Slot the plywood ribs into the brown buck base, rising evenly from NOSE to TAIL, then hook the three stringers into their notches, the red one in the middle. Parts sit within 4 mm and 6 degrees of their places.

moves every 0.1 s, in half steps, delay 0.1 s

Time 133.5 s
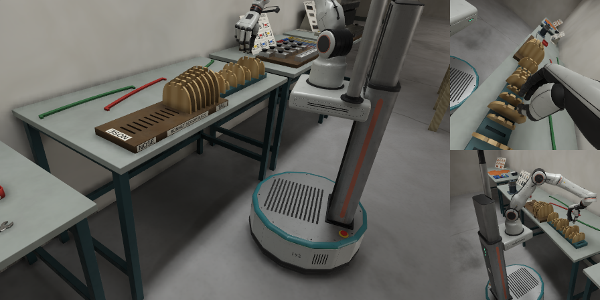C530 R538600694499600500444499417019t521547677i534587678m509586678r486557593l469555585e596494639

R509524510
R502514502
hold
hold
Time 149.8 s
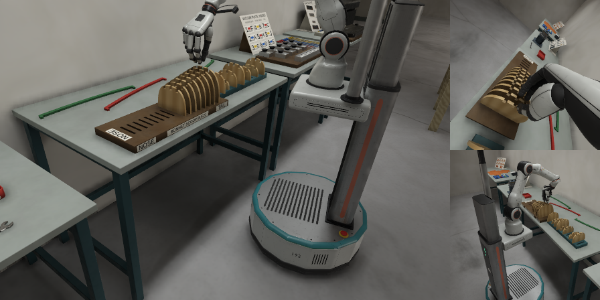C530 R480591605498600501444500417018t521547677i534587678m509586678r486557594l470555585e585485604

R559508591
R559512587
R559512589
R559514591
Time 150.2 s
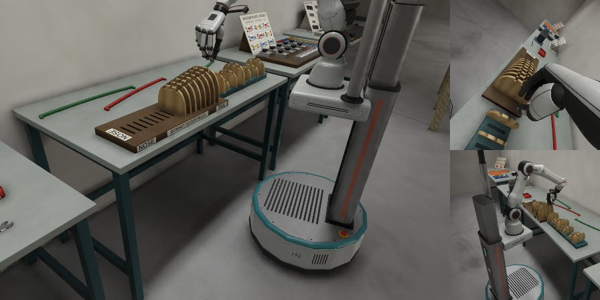C530 R491593622498600500444499417018t521547677i534587678m509586678r486557594l470555585e588484608

R559514589
R559514589
R559514587
R557514589
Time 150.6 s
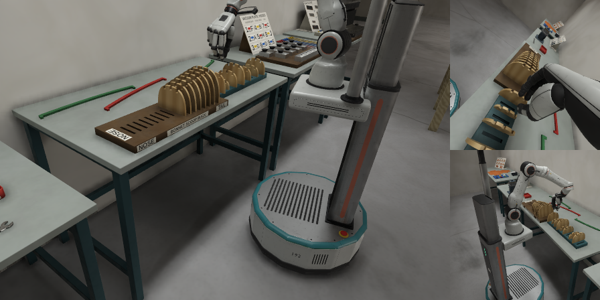C530 R504596642498600501444499417018t521547677i534587678m509586678r486557594l470555585e591485614

R555516587500500498500
R553520581
R546526568
R535526550
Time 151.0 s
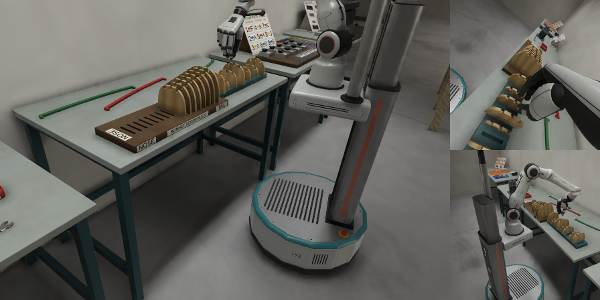C530 R516601662498600500444499417018t521547677i534587678m509586678r486557594l470555585e592488625

R520528529
R509526512
R502518502
R502504500
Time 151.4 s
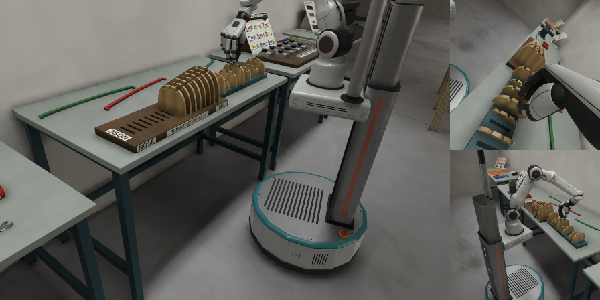C530 R519606666499600500444499417018t521547677i534587678m509586678r486557594l470555585e591490628

hold
R502498500
hold
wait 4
R500500496
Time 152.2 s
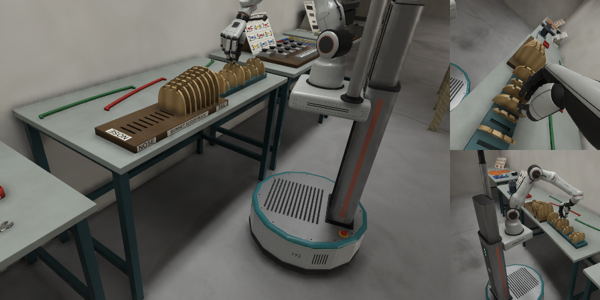C530 R519607666499600500444500417018t521547677i534587678m509586678r486557594l470555585e591490628

hold
hold
hold
R502512498500502500500
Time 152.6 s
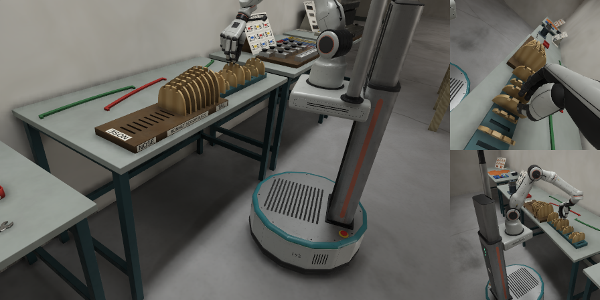C530 R518607666499600500444500417018t521547677i534587678m509586678r486557594l470555585e590490628

R500526496t500503500i500497500m500498500
R500530498t500505500i500495500m500496500
R502522498i500495500m500496500
R502510498t500505500i500495500m500496500
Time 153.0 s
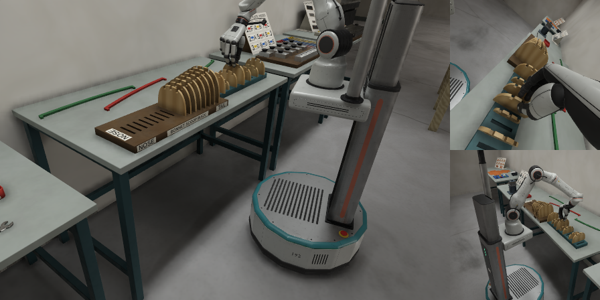C530 R518612665500600500444500417012t521550677i534583678m509583678r486557594l470555585e589491629

Rt500504500i500495500m500496500
Rt500504500i500494500m500496500
Rt501500500i500499500m500495500
Rt501503499i499498499m500499500
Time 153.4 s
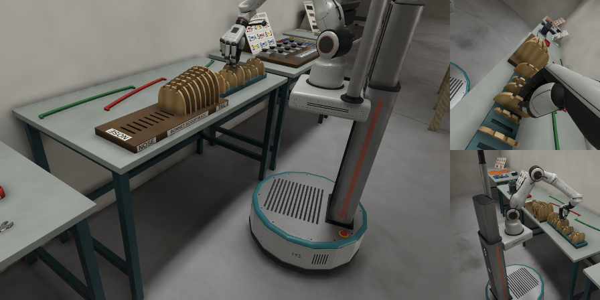C530 R518613665499600500444500417005t521552677i534579679m509579678r486557594l470555585e589492630

Rt501509497i499496498m500498499r500500498l500500498
R502500500t501515495i499493497m499497497r500500496l500500496
Rt502517495i498492497m499494497r500500496l501500496
R502496500i498492497r500500496l501501496
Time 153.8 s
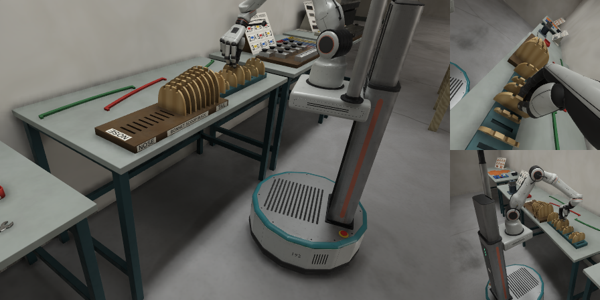C530 R518613665499600500444500417003t521554676i534578678m509579677r486557590l470555581e589492630

R502484498t502515495r500500496l501501496
R502468498r500500496
R502452498r500501496l500501497
R500442500r500501496l500501497
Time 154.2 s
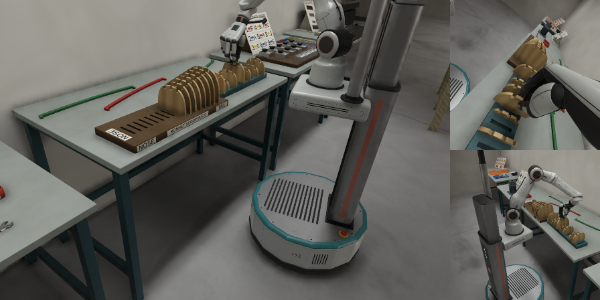C530 R518609665499600500444500417003t521555676i534578678m509579678r486557586l470556578e590491629

R500428498
R500418496r500501496l500501497
R493416482
R482428467
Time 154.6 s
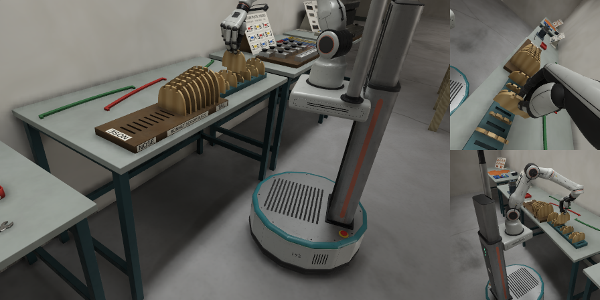C530 R518592665499600501444500417003t521554676i534578678m509579678r486558582l469558574e594487624

R467438448500500498500m500494497r499502498l500501499
R456450432
R450460421502500500500
R447466415
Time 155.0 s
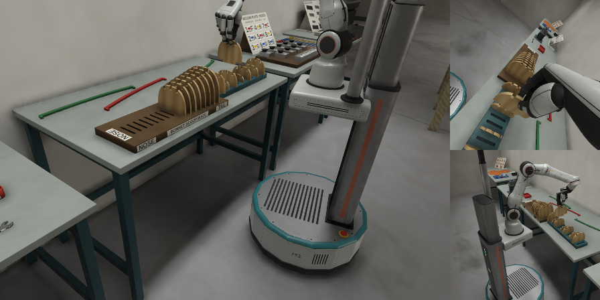C530 R510580652500600501444501417003t521554676i534578678m509578677r486560580l469559573e596483616

R447466413500500500500
R445466413
R445468413
R445468413500500502500
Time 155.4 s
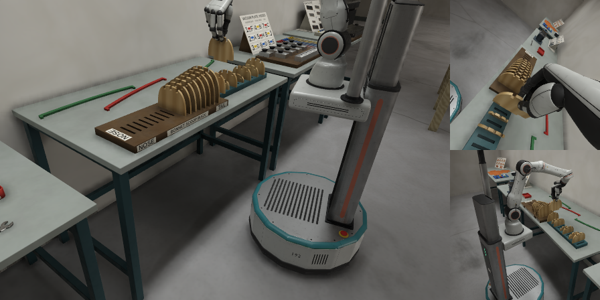C530 R497573633501600503444503417003t521555676i534578678m509578677r486560580l469559573e596482609

R447468415
R445468413
R445474415500500502500
R445482415
